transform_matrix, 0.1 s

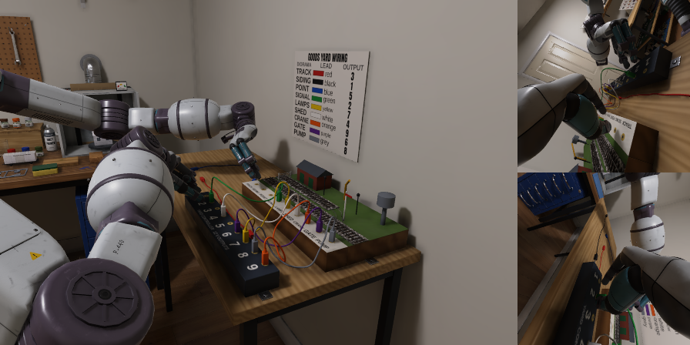R 641 38 76, 68 -4 -73, 16 98 9, 17, tips 21 31 154, 23 84 155, 9 54 93. L 827 60 99, 17 -63 -76, 66 65 -39, 8, tips 21 -38 153, 23 -79 155, 9 -55 92. Base. Camera 417 -832 445, 41 85 -33, 90 -43 1
right matrix: -0.714 0.157 0.682 0.641 0.178 0.983 -0.040 0.038 -0.677 0.093 -0.730 0.076; gripper: 0.017; thumb: 0.021 0.031 0.154; index: 0.023 0.084 0.155; middle: 0.009 0.054 0.093
left matrix: -0.735 0.656 0.171 0.827 0.430 0.645 -0.632 0.060 -0.525 -0.391 -0.756 0.099; gripper: 0.008; thumb: 0.021 -0.038 0.153; index: 0.023 -0.079 0.155; middle: 0.009 -0.055 0.092
base: 0.000 0.000 0.000

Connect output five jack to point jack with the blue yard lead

right matrix: -0.714 0.158 0.682 0.629 0.178 0.983 -0.042 0.035 -0.677 0.091 -0.730 0.086; gripper: 0.018; index: 0.022 0.085 0.155
left matrix: -0.812 0.556 0.177 0.827 0.384 0.737 -0.556 0.110 -0.439 -0.384 -0.812 0.121; gripper: 0.010; thumb: 0.021 -0.036 0.154; index: 0.023 -0.080 0.155; middle: 0.009 -0.055 0.093
